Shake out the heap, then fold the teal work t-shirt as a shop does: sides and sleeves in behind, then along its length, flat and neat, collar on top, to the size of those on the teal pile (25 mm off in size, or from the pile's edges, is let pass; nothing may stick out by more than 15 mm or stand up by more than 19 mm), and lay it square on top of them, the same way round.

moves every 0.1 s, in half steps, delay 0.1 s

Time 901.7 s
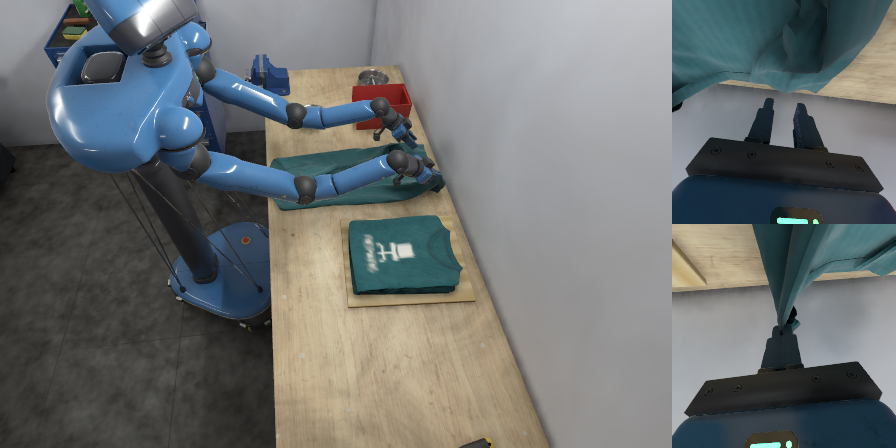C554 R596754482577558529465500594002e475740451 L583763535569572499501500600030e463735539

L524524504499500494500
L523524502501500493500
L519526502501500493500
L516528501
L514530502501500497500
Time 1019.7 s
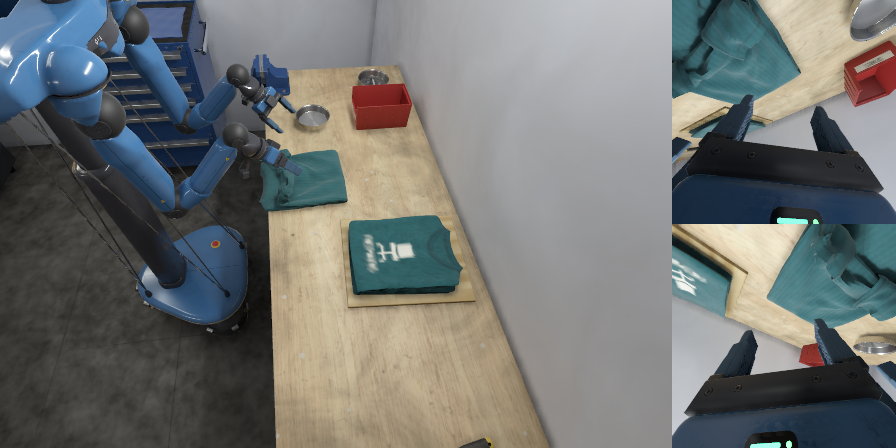C554 R466733467560578520432536564081e375741436 L458733526563578495550464579081e362741535

R525510506482478513500 L525510501514522515500
R522512505483478511504 L525510501512524516503
R522512505483476511500 L525512501513524518500
R524512504482476513503 L523512502515524517504
R524512504482476513500 L522514500514524515500
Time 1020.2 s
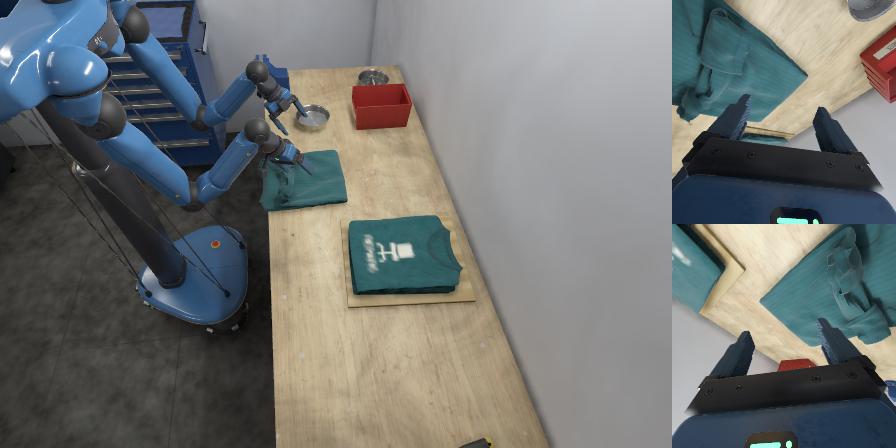C554 R474736469544588518414536537092e391736441 L466736526546588494574465558092e379735534

R520514504482478513500 L521514501514522515500
R515510504485482510500 L516510501511518513500
R511506504490486507500 L510506502507514510500
R504502500
L500500500
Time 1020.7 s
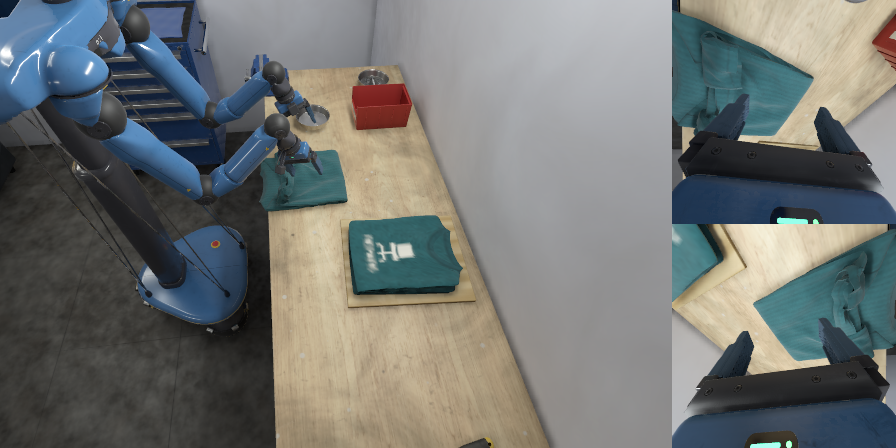C554 R478739470533594512406530518092e398733443 L471739526535594496586470541092e386732534

L499498498502500499500
hold
L500498500500500500500
hold
hold
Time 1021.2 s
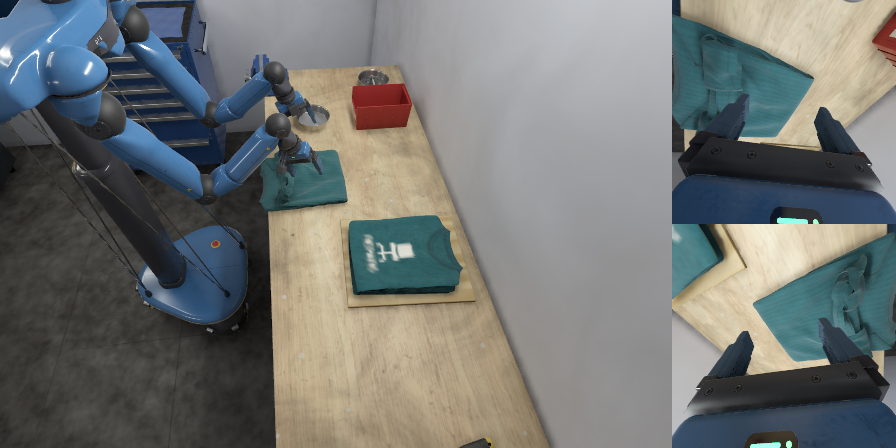C554 R478739470533594512406530517092e399733443 L471739526535594497586469540092e386732533

R500500500 L501500502
R500502500
L500500500
R500500500
L500500500
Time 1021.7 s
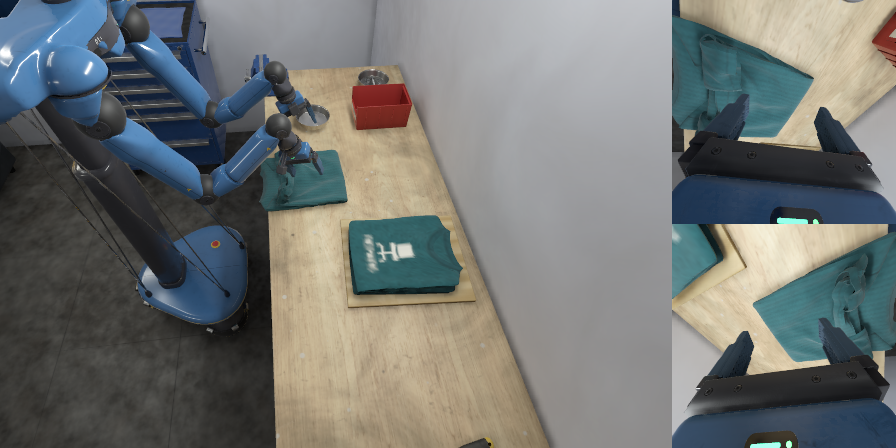C554 R478740470533594512406530517092e398733443 L471739527535594497586470540092e386731534

hold
R500500500500502500500 L500502500498496501500
R501504502503508501500 L501506497496490502500
R499510503504516505494 L500510496495484503494
R497516504507524505500 L499514494493478504500
R498518505508528507489 L499518494490472503489
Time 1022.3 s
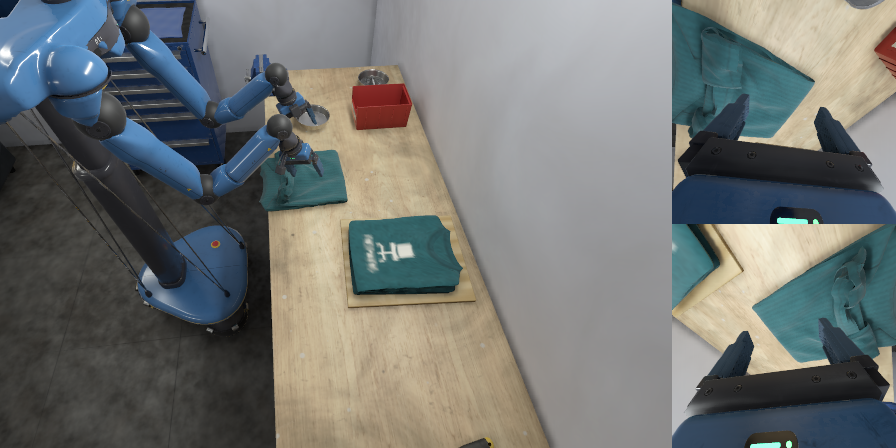C554 R478741470532594512408528526092e398733443 L471741526533594497583472549092e386732533

R500518504508528507500 L501518493490470503500
R500516504510528506495 L501518493489472505494
R498516505510528506500 L499518494489472505500
R498516505508528507495 L499516494490472503494
R498518505508528507500 L499516494490472503500
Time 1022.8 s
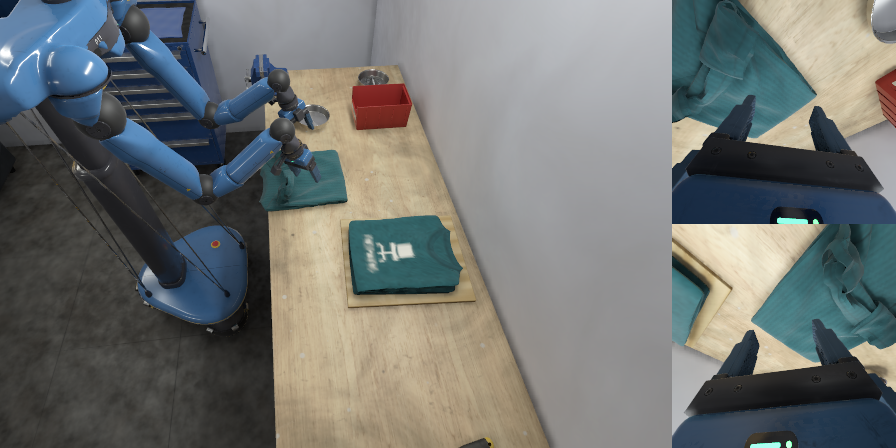C554 R478746472529595511417519552071e397733443 L471747524531595496567481572071e385732533

R497518504510528506495 L499518494489472505495
R497516504510528506500 L499518494489472505500
R498516505508528507496 L499516494491472504496
R498516505504528509500 L499516494493472508500
R498514505504528509496 L499514494494472510496
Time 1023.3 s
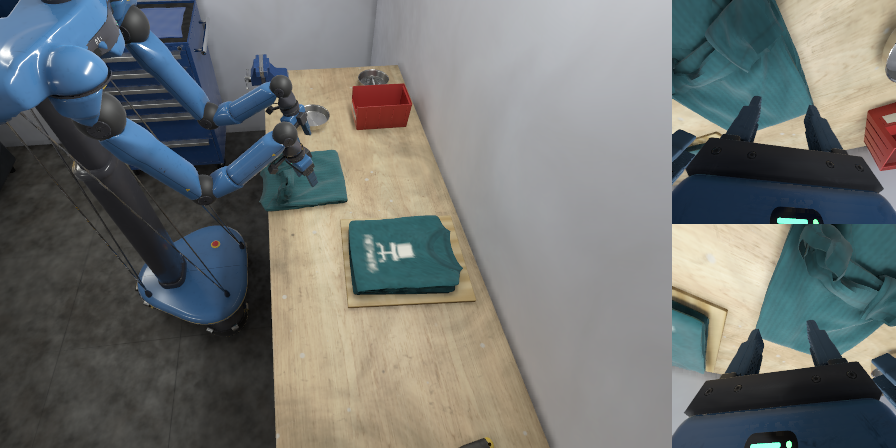C554 R478751473525596512433508574062e397733443 L471751523527596495545491589062e385732533

R496512506504528509500 L499512494494472510500
R496512506503528512496 L499512494493472508496
R496512506503528512500 L497512495493472508500
R496514506505528511496 L497512495494472510496
R495514504505528511500 L497514495494472510500
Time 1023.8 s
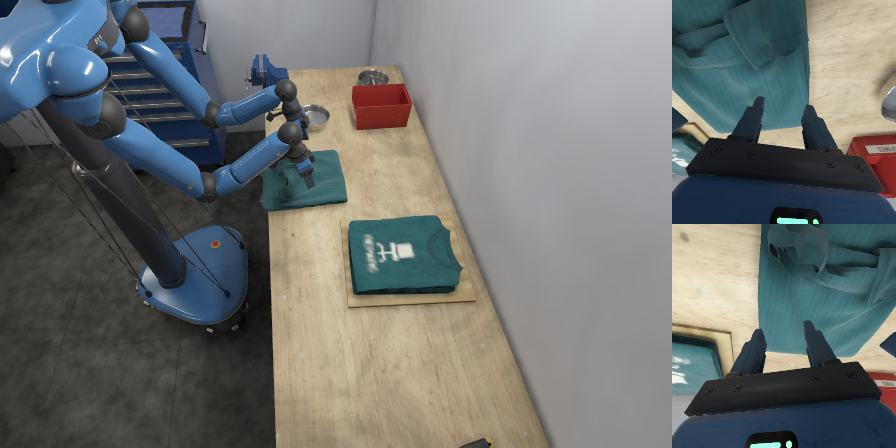C554 R477755475518598509456500590049e399732445 L471755521520598496520500598049e387731532

R497516504505528511496 L499516494493472508496
R497518504504528509500 L499518494493472508500
R496522502503528512497 L497522495494472510497
R496528502503524514500 L496528497493476512500
R494542501500516518500 L493542499494484516500
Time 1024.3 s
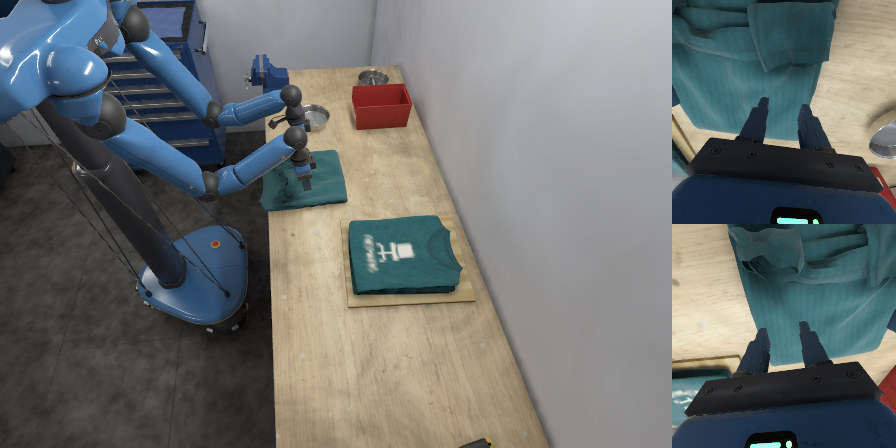C554 R476761476510599509482492598043e400732445 L471761519512599494493507599043e389730532

R491560500497506521500 L491562500495494522500
R490562498497500521500 L491564500496500524500
R493550499499498516500 L493548499497502517500
R496530500500498509500 L495528498499502507500
R496510500
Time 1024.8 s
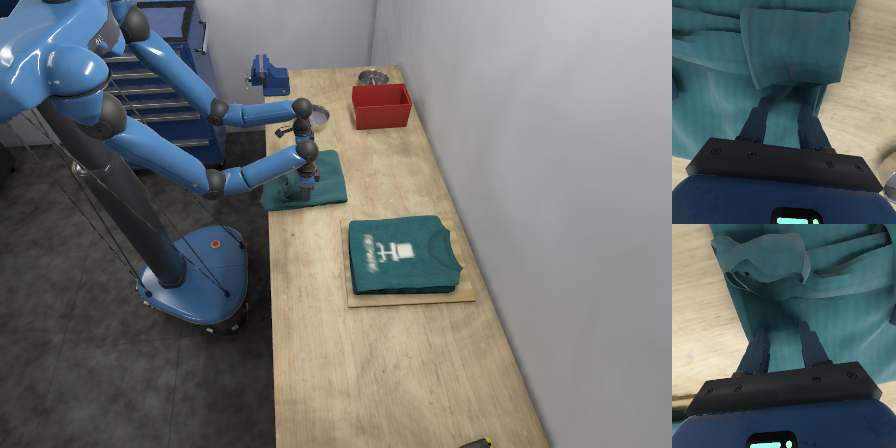C554 R474775476492599508487492599043e404729446 L469775519495599490487509599043e393728532

L496500500500500500500
hold
L500500500
hold
hold
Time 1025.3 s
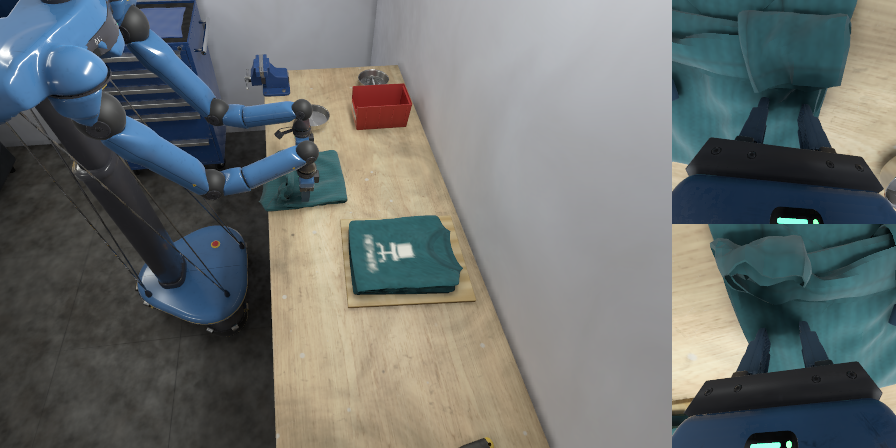C554 R474775476492599508487491599043e404729446 L468776519495599490487509599043e393728532

hold
hold
hold
hold
R493504499 L493504499
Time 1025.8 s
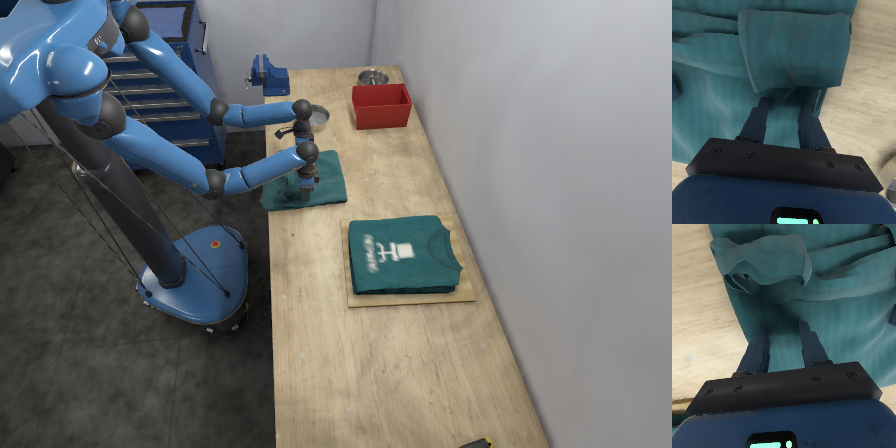C554 R474775476492599508487491599043e404729446 L468776519495599490487509599043e393728532

R483506497 L483506497
R474506497 L473504495
R467502496 L467502496
R462500494 L462502496
R462500494 L462500496
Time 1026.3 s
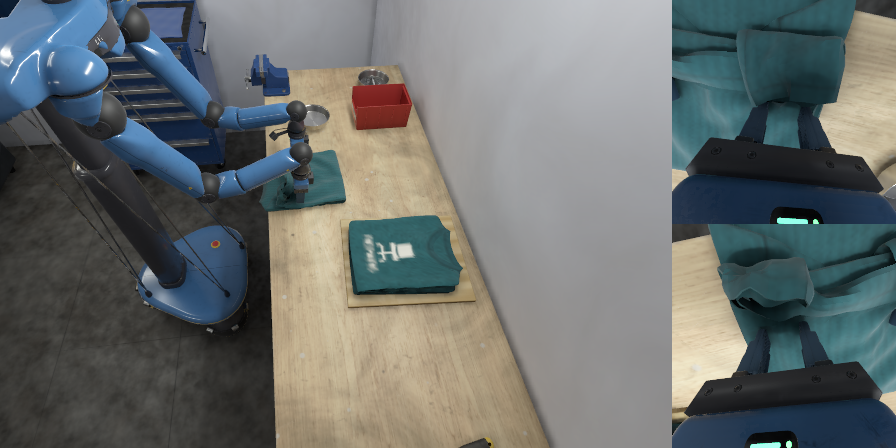C554 R468777475492599508487491599043e399732444 L462777518495599490487509599043e388731532

R462500496501502497500 L462500496502500499500
R462500496 L462500496
R464500495501500497500 L464500495501500497500
R464498495500500496500 L464498495500500496500
R464496495500500496500 L464496495500500496500
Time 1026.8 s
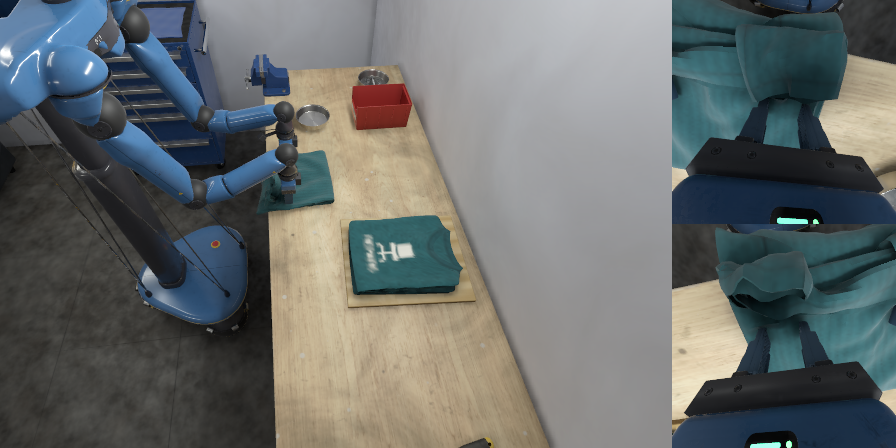C554 R458777473495600508487491599043e389737442 L452777517497600491487508599043e378735532

R464496495500500496500 L464496495500500496500
R465496497500500496500 L464496495499500494500
R465494497502500495500 L464494495501500493500
R466492494501502493500 L464492495501500493500
R466492494501502493500 L467492496501500493500
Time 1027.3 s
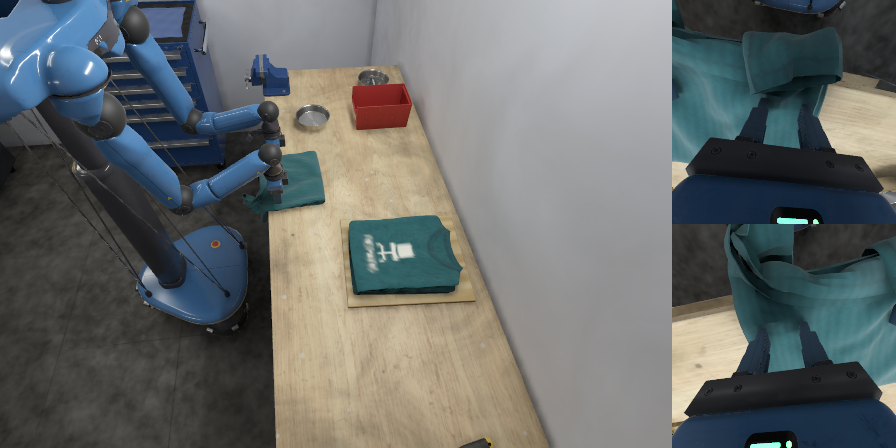C554 R448775472501600509487491599043e378740438 L442775516503600492488509599043e366740533

R467492496501500493500 L467492496501498493500
R467490496500500491500 L467490496501498493500
R467488496500500491500 L467488496501500493500
R467486496503500492500 L467486496502500490500
R471482496502502490500 L471482496501498488500
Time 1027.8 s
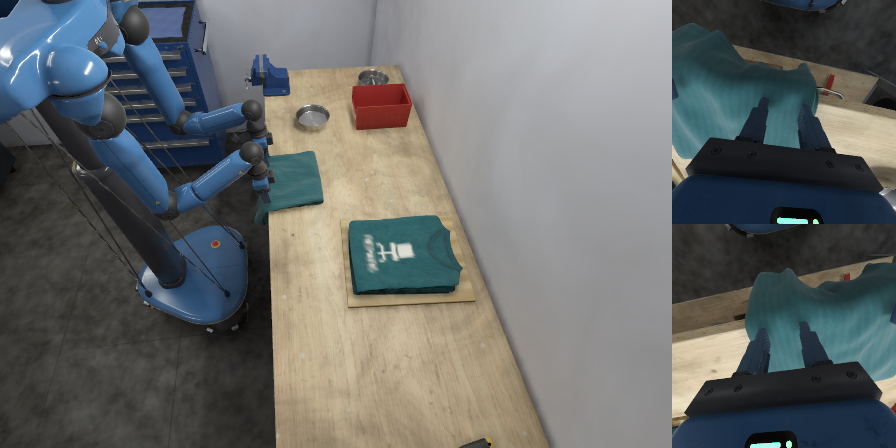C554 R439772471509599510487492599043e367742434 L433772515511599493488509599043e355742534

R477478498501502488500 L478478495501498488500
R481474498501500488500 L483474497501500488500
R486470498503500488500 L487470500501500488500
R493472499501502488500 L491472500502500490500
R497478499501502493500 L496478500501500493500
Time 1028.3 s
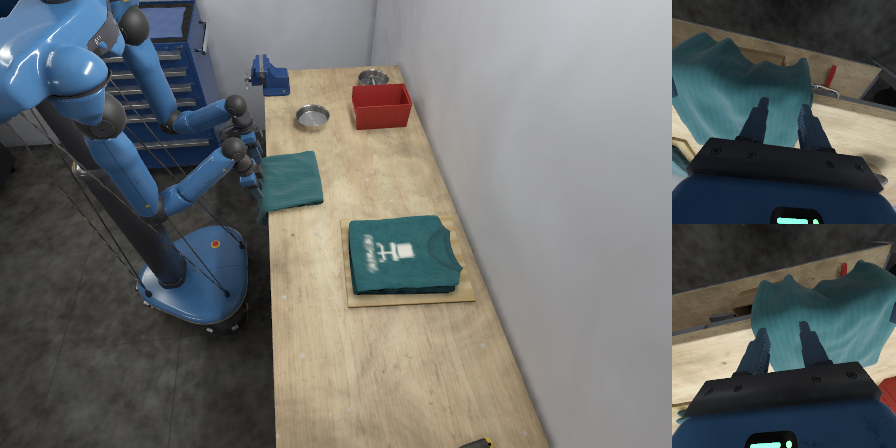C554 R433765470520597511487491599043e358743430 L428765514522597494488509599043e346743536

R498488501501500497500 L500488500500498496500
R500496500
hold
hold
hold
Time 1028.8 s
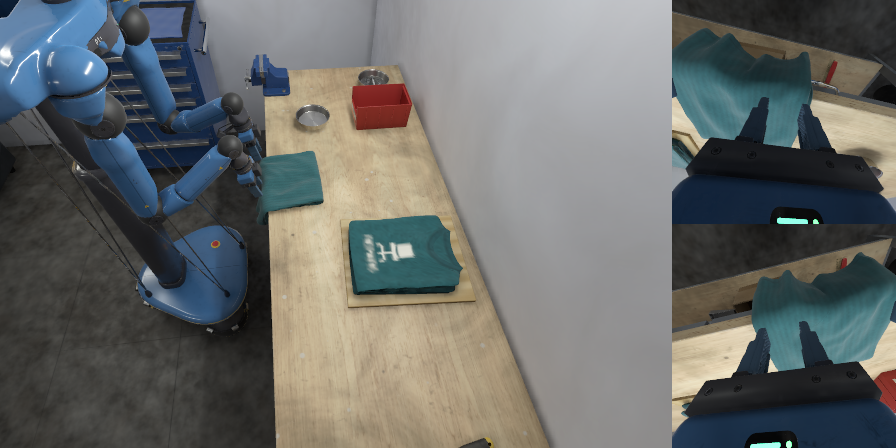C554 R433763470523597511487491599043e358743430 L428763514525597495487509599043e344743536

hold
hold
hold
hold
hold
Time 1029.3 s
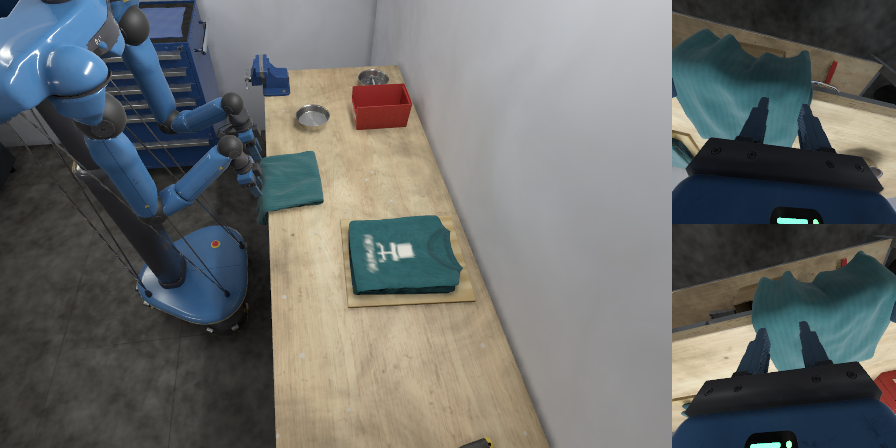C554 R433763470522597511487491599043e358743430 L428763514525597495487509599043e344743536

hold
hold
hold
hold
hold
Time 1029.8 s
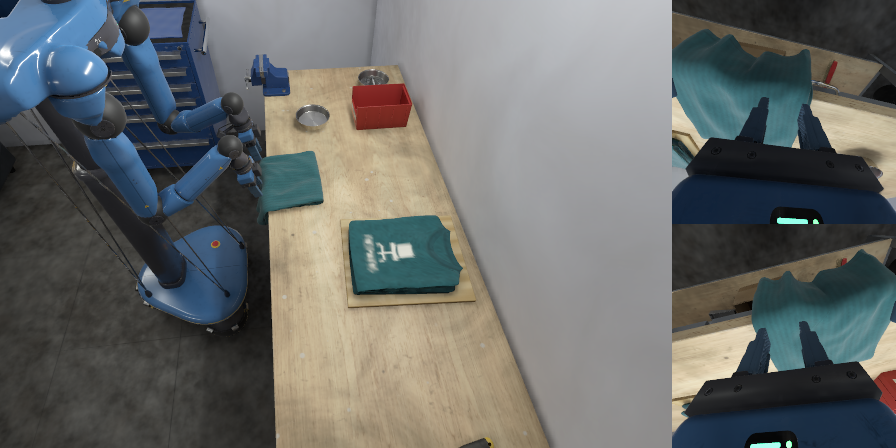C554 R433763470522597511487491599043e358743430 L428763514525597495487509599043e344743536

hold
hold
R512496501 L512494501501500502500
R529492504499500503500 L528490502500502504500
R546490507499500507500 L546490504499502507500
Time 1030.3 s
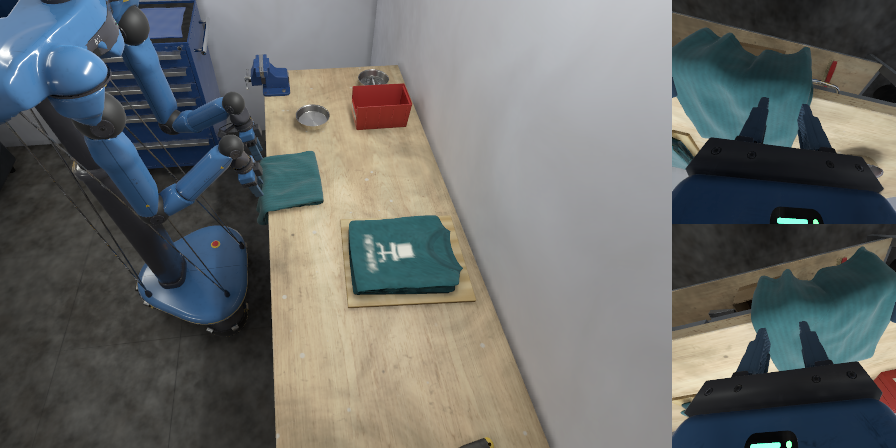C554 R435763470522597511487491599043e358743430 L429762514524597495487509599043e346743536

R559490507500500509500 L559490507499500507500
R564494509499500507500 L563492507499500507500
R564498509499498507500 L562498508499502507500
R563500507499498507500 L564502509499502507500
R563504507498500505500 L566504508499500507500
